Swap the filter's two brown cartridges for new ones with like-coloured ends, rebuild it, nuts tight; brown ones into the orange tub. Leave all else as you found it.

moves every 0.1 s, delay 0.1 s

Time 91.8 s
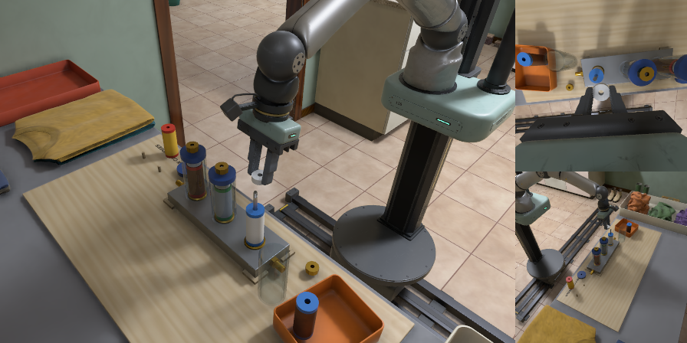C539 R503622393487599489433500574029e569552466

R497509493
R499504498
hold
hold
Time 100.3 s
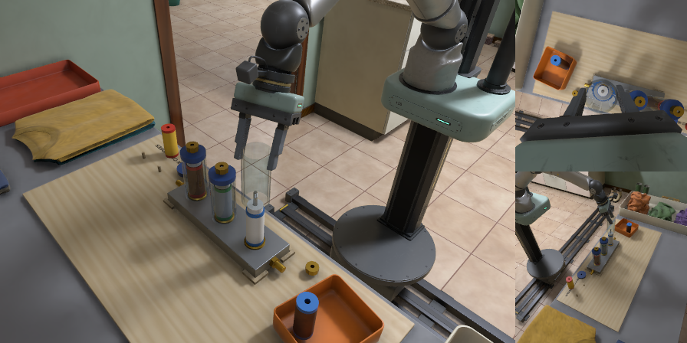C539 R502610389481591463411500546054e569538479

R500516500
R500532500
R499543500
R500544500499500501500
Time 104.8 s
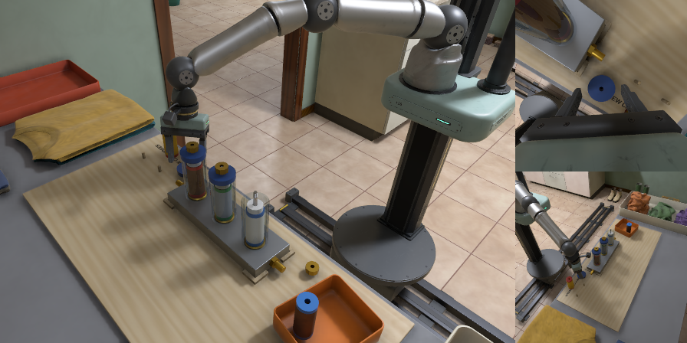C539 R457663456497598483401500514072e538580502

R500516500
R499508500
hold
hold
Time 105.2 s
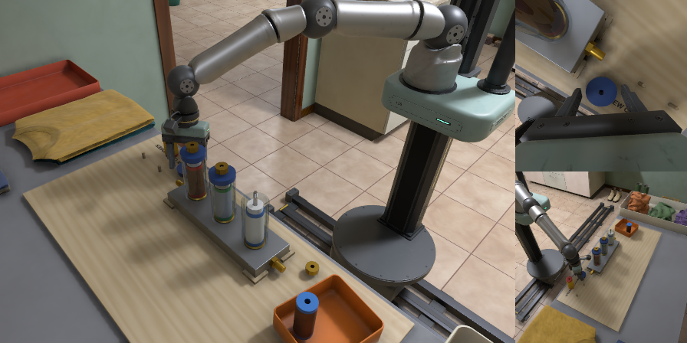C539 R457668456497598483401500514072e537583501

R500500500500500500475
hold
hold
hold
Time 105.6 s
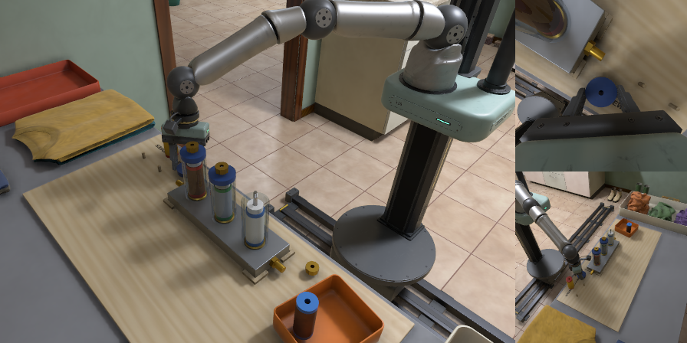C539 R457668456497598483401500514056e537583501

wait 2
R505487498
R512475495
R525469490
R537472485500501500500
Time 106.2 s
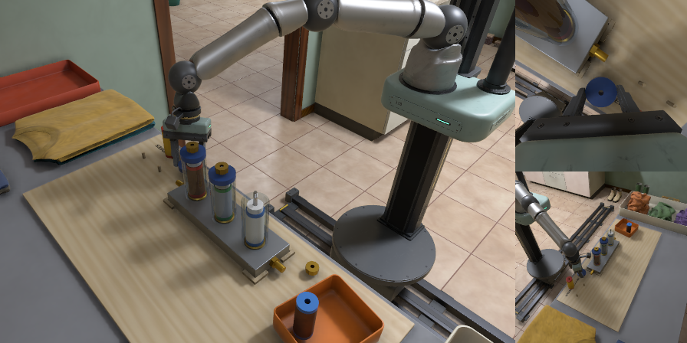C539 R461661455497598483401500514056e540570503

R543473483500502500500
R545476482500503499500e521454501
R544478479500503499500
R542477476500503499500
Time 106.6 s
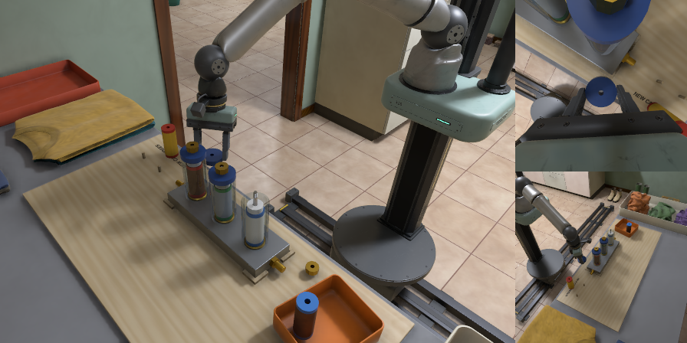C539 R480650447496598483402499518056e549549503

R538475471500503500500
R534475467500503500500
R528475463500503499500
R522475459500503499500
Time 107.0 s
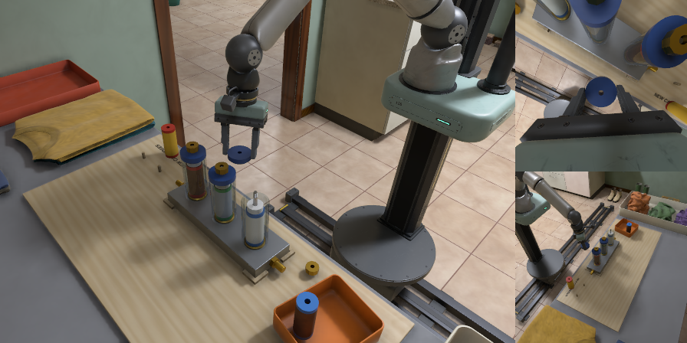C539 R496639434496598483402499522056e559538496

R515476456500503500500
R509476453500503500500
R504477452500503500500
R501479451500503500500
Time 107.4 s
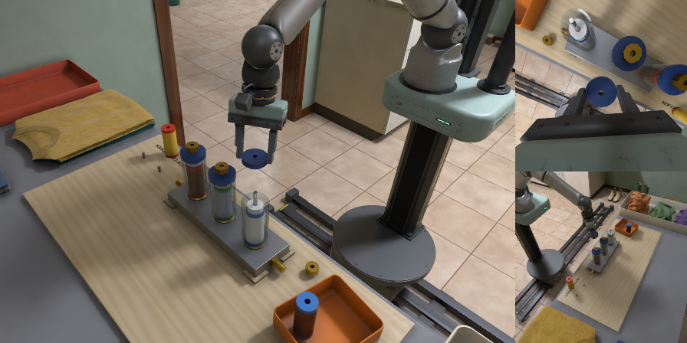C539 R502627412495599484404500527056e563541484

R500481452499503500500
R499486454
R499497465
R499507478
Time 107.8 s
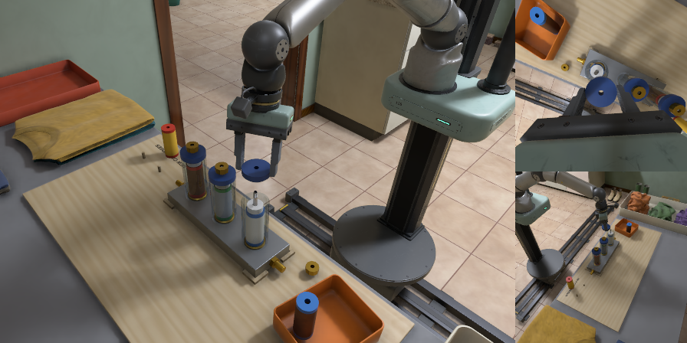C539 R502622394495598483405500530056e564553471

R499506490
hold
R500500500
hold
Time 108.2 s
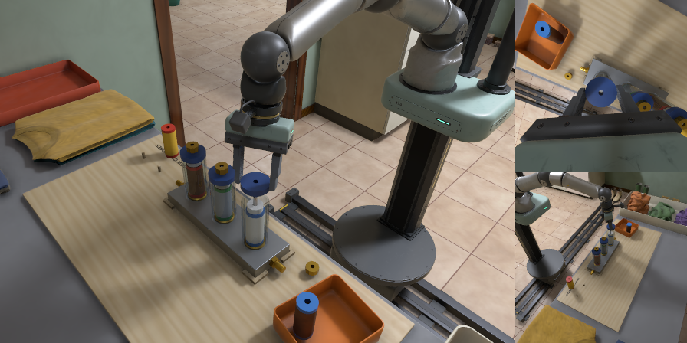C539 R502624390495598483405500530056e564556469

hold
R500502501
R500504501
R500506500501501500500
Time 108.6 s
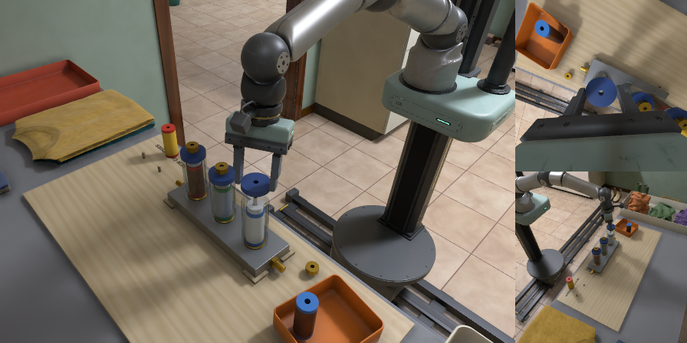C539 R502625391495598483405500530056e563556469

R500506500
R500505500500500500500
R500505501
R500503500
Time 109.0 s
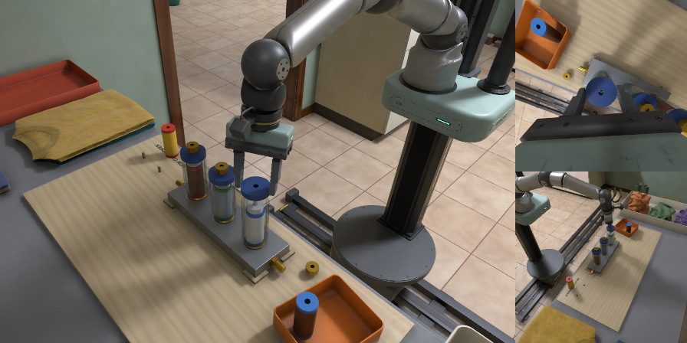C539 R502627391495598484405500530056e563557469

hold
hold
hold
R500508500
R500515499
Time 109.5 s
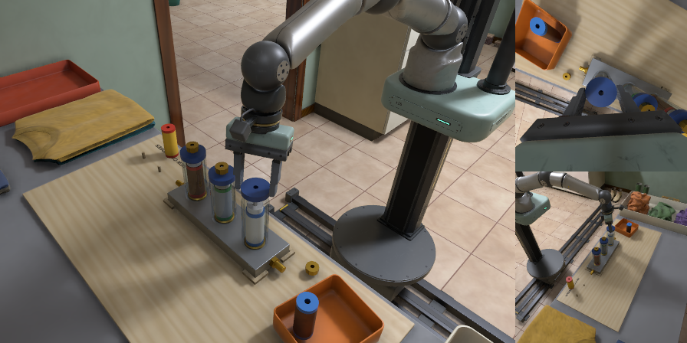C539 R502628391495598483405500530056e563557469

R499516499
R500510500
R500505501
hold
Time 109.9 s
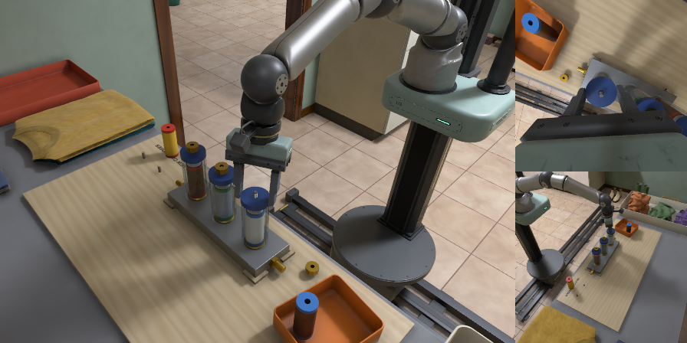C539 R502633390495598483405500530056e562559468

R500501500
hold
R500501500500500500516
hold
hold
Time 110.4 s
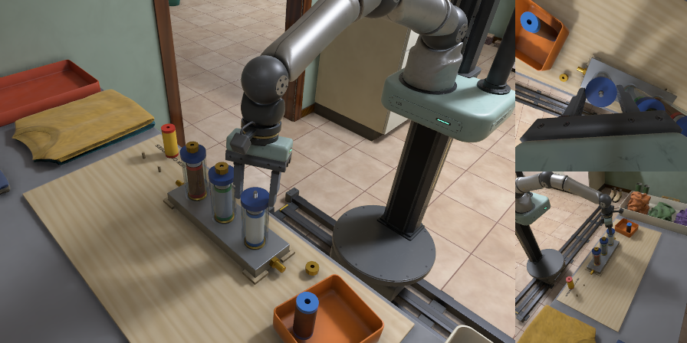C539 R502634391495598484405500530072e562559468

hold
R500498500500499500500
R500487500501496501500
R501476499502493501500
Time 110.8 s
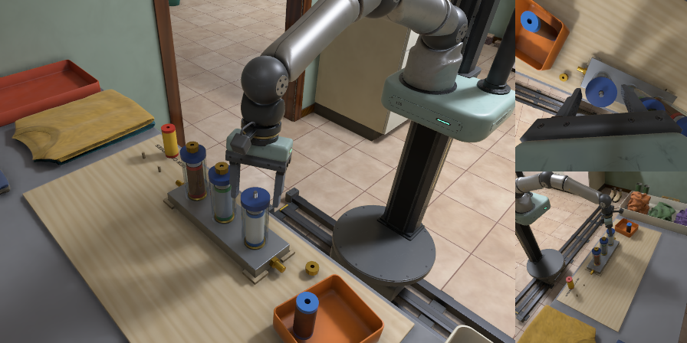C539 R502632391495599484404499528072e563558468

R505473498503488501500
R510478496503484501470
R519490491504483501500
R527503487504483501500
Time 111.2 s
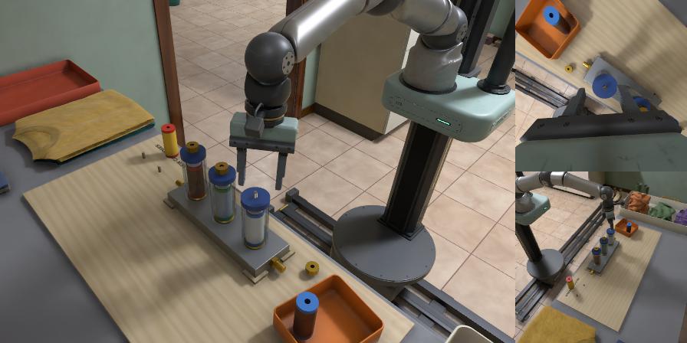C539 R509623388496599488400497503042e565557466

R532517485504483501500
R534524485504483501500
R532530486504482500500
R529534487503482500500
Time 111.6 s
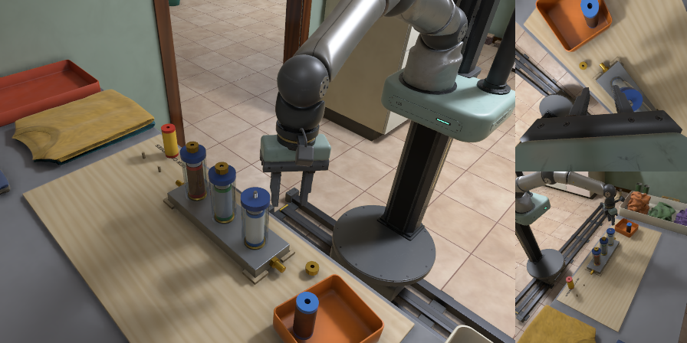C539 R523634382498600493403496476042e570557462

R524537490503483500500
R520539491503483500500
R514544493503483500500
R510544496503483500500
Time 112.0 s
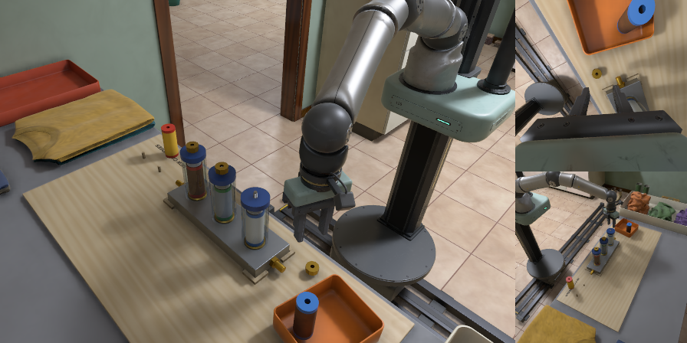C539 R530650378499600497411498455042e571565457

R506538498503486499500
R502530499502491499500
R500517499500496500500
hold
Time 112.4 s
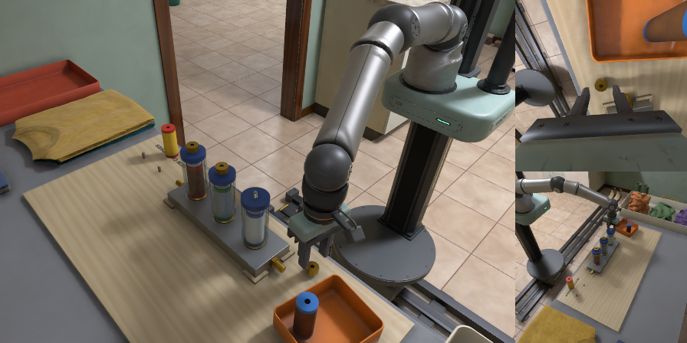C539 R532663378500600500419500442042e570574454

R500500500500500500500
R500500501
hold
hold
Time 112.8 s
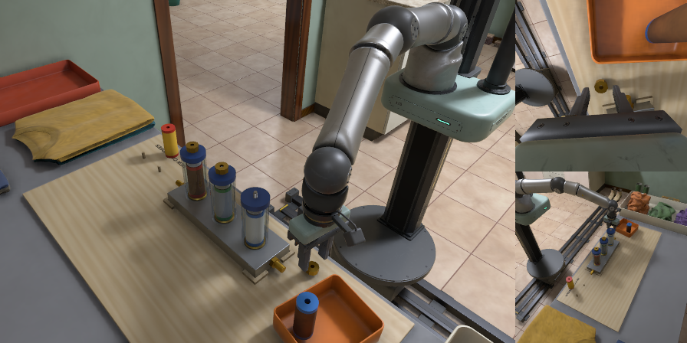C539 R532663378500600500419500442042e570574454

hold
R500499500
hold
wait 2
R500512500
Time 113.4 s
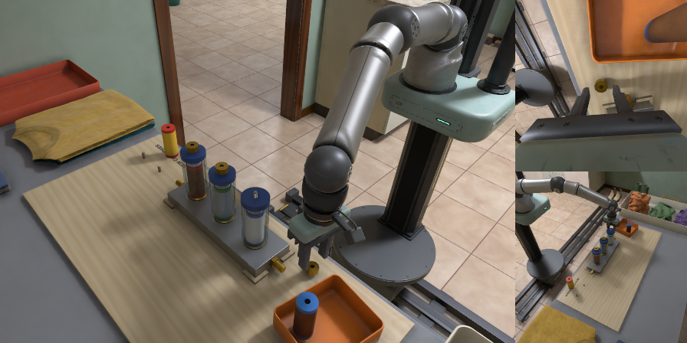C539 R532663378500600500419500442042e570574454

R500522500
R500519500
R500509500
hold
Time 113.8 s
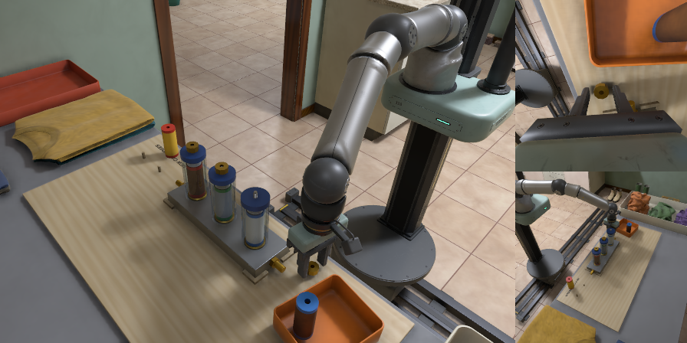C539 R532670378500600500419500442042e570578453

hold
R500500500500500500474
hold
hold
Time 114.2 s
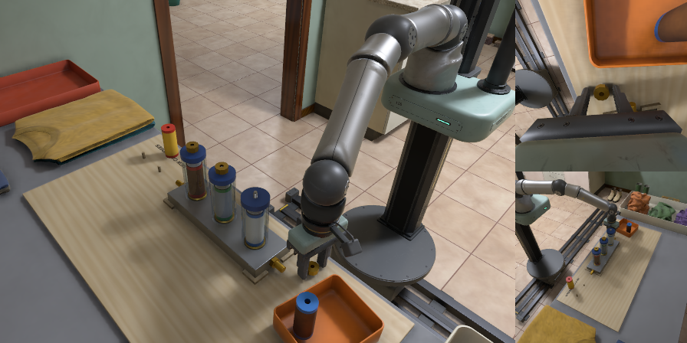C539 R532670378500600500419500442025e570578453

hold
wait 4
R500501499
hold
hold
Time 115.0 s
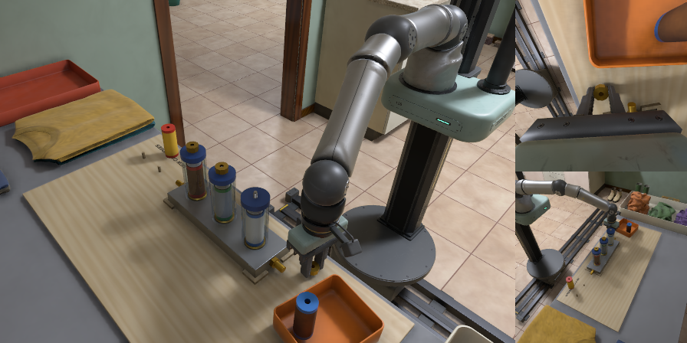C539 R532670378500600500419500442025e570578453

hold
R500491500500496500500
R500481500500492500500
R499470500500488500500
R498466501500485500500
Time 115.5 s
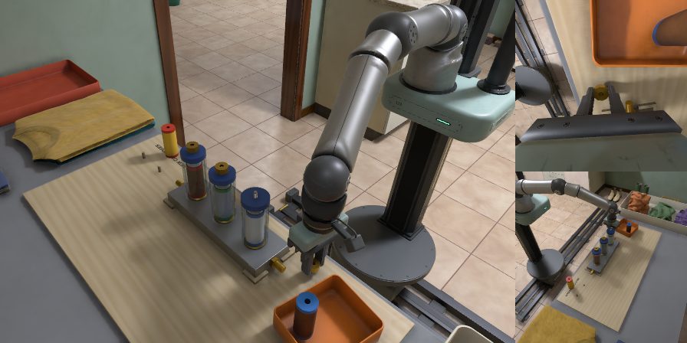C539 R532665378500600500424500435025e570574454

R495462502500484500500
R494462503500484500500
R490464504500484500500
R487465506500483500500
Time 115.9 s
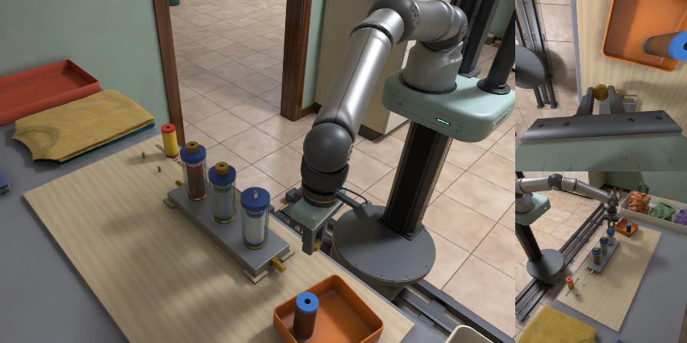C539 R529648379500600500442500419025e569567457

R483468508500483500500
R479470510500484500500
R476473511500484500500
R473476512500484500500
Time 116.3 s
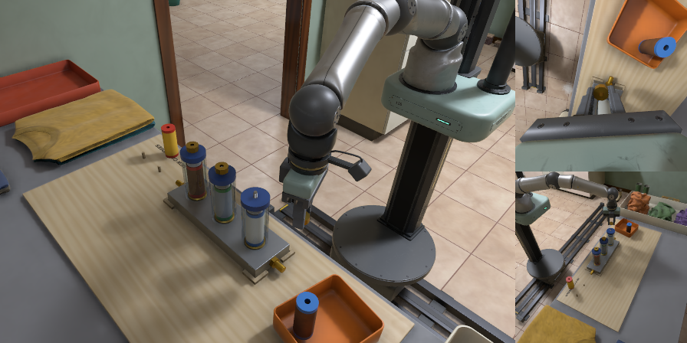C539 R521634382500600499465499406025e567565460

R472479513500484500500
R471481513500484501500
R472485512499483503500
R475491510498484503500
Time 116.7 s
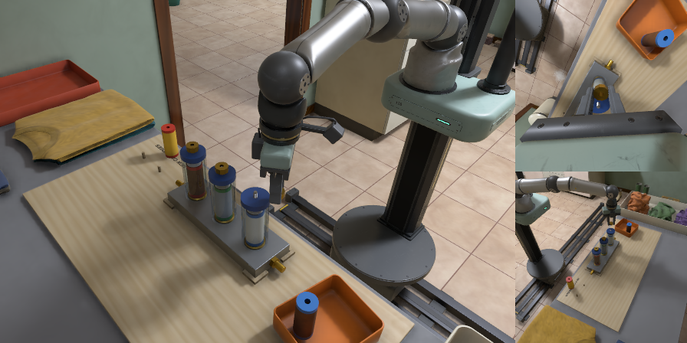C539 R509625388499600499489499401025e564571460

R483500508498487502500
R490507504499491501500
R496505502500495501500
hold
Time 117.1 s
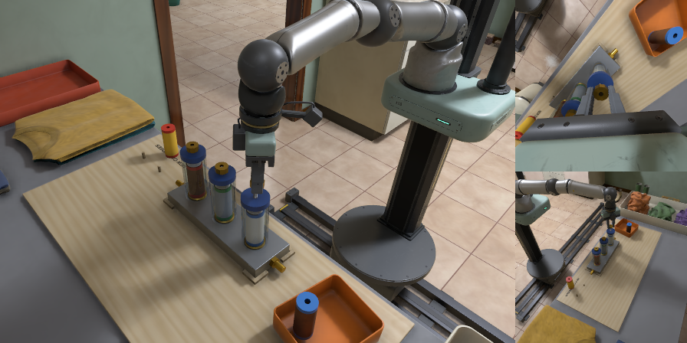C539 R502625391497600496506497400025e562572462

hold
hold
R499502500
R500504500
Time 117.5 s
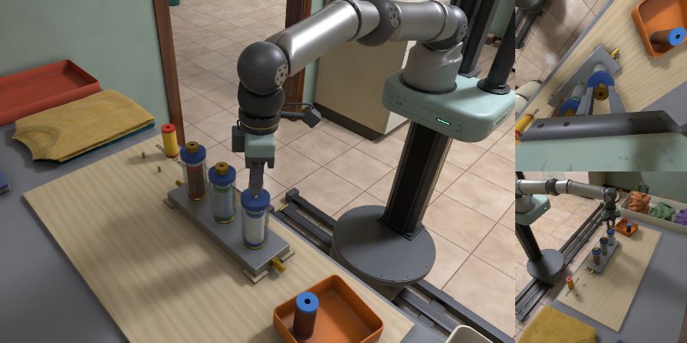C539 R502626391497600497507497400025e562572462

R500505499
R500504500
R500505500
R500505500
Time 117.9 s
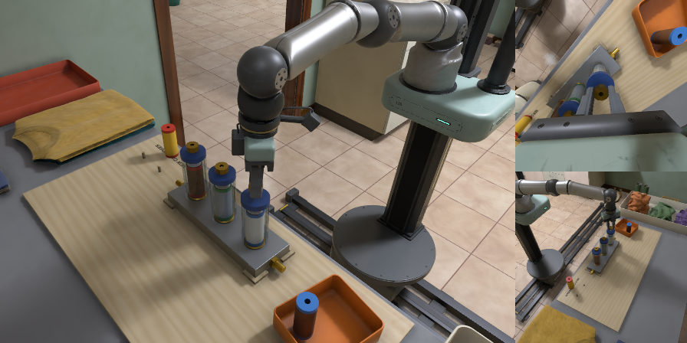C539 R502628391497600497507497400025e562572462

R500505500500500499500
R500504500
hold
hold
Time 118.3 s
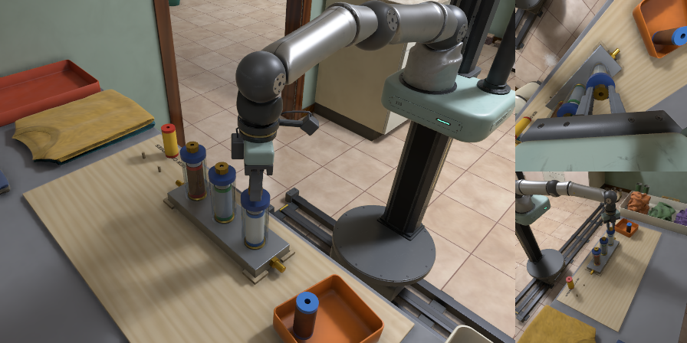C539 R502629391497600497507497400025e562574462

R500502500499522499500
R500502500499543499500
R500502500498551498500
R500502500498552498500
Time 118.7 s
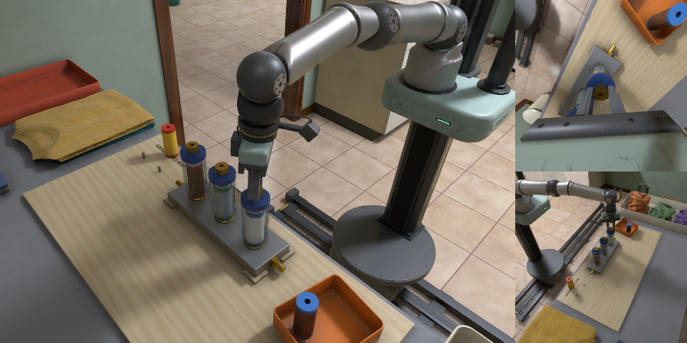C539 R502629391497600498457497410025e562574461

R500502500498552498500
R500502500498552498500
R500502500498552499500
R500502500498552499500
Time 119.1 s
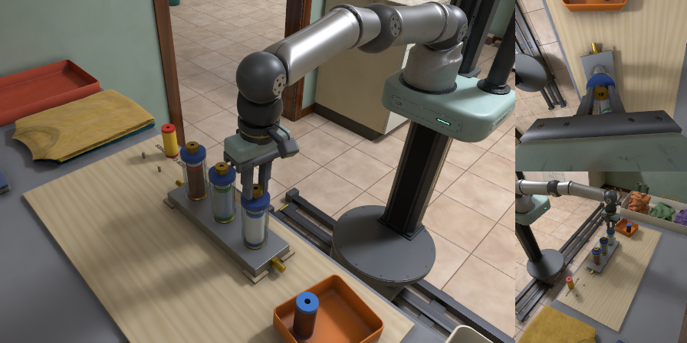C539 R502629391497600498410497457025e563574460

R500502500498552499500
R500502500498553499500
R500502500498553499500
R500502500499552498500
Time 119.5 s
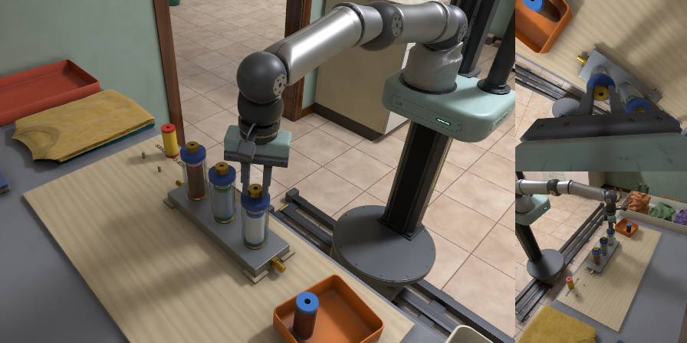C539 R502629391497600498406498533025e564573460

R500502500499552498500
R500502500498552498500
R500502500498552498500
R500502500498552498500
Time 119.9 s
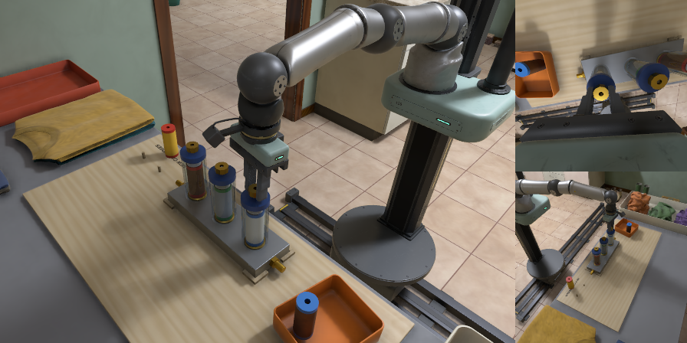C539 R502629391497600498456500590025e564575459

R500502500498552499500
R499502500498552498500
R499502500497552498500
R499502500497553499500
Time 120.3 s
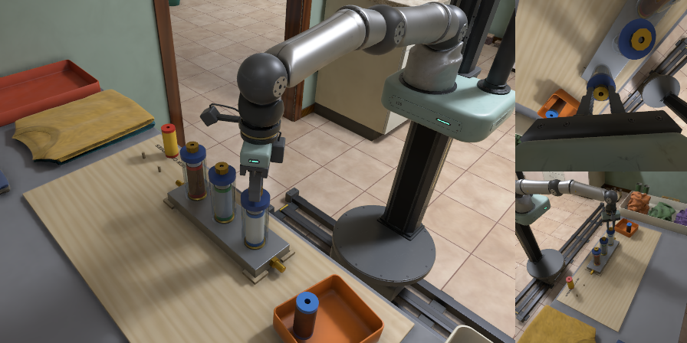C539 R502630391498600499532502595025e565576458

R499502500498553499500
R499502500498552499500
R499502500497552499500
R499502500497552499500
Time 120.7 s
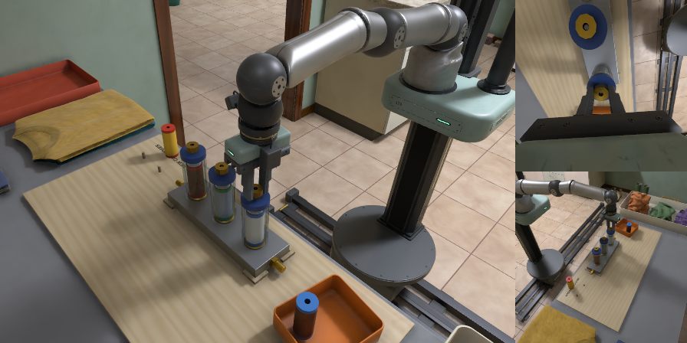C539 R502630390498600498593503535025e565575458

R499502501498552499500
R499502501499548499510e498499502
R500502501499530499500
R500502501499511499500
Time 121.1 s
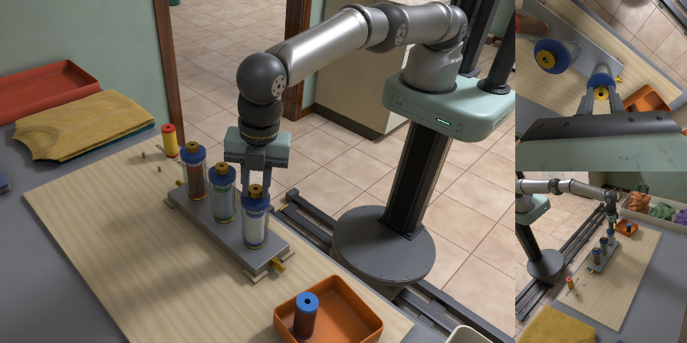C539 R502630391497600498597502475035e565573459

hold
R500500499500497500500
R500500499501478501500
R500500500501458501500
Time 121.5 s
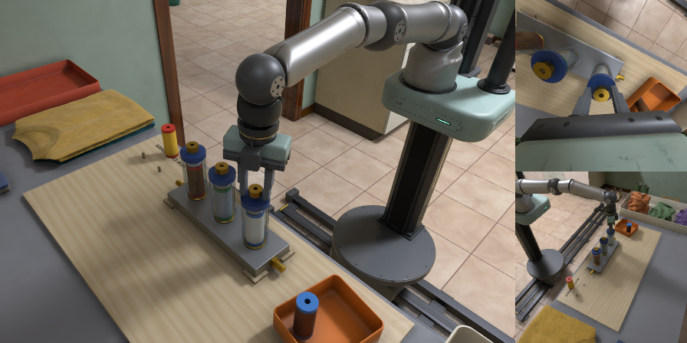C539 R502630391498600497597502477035e565574459

R500500500501449501500
R500500500501447501500
R500500500502447502500
R500500500502447502500
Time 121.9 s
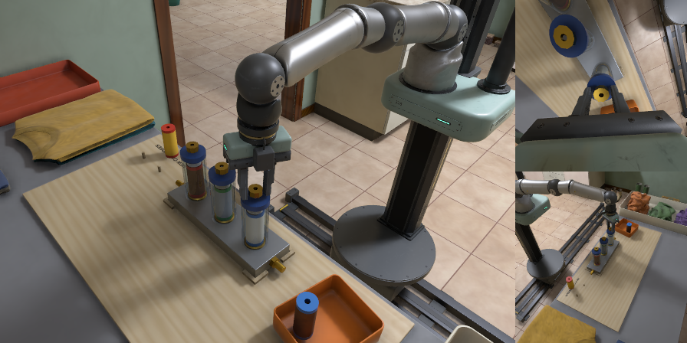C539 R502630391498600497586503551035e564574459

R500499500502447501500
R500500500501447501500
R500501500501447501500
R500499501501448502500
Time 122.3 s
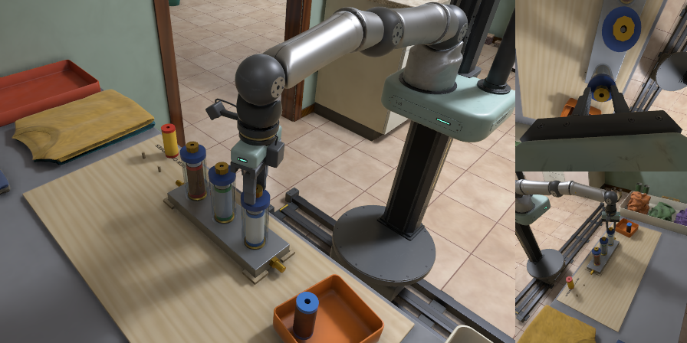C539 R502630391498600497523503597035e564575459

R500501500502448502500
R500499500502447501500
R500500500502447501500
R500501500501447501500
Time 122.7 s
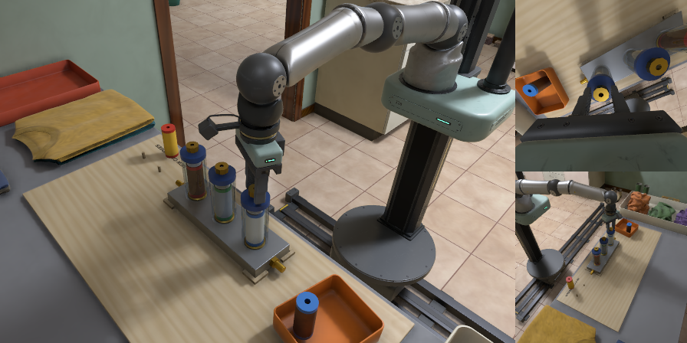C539 R502630391498600498446501584035e564575459

R500499501501447502500
R500499500502448502500
R500500499502448501500
R500501500501447501500
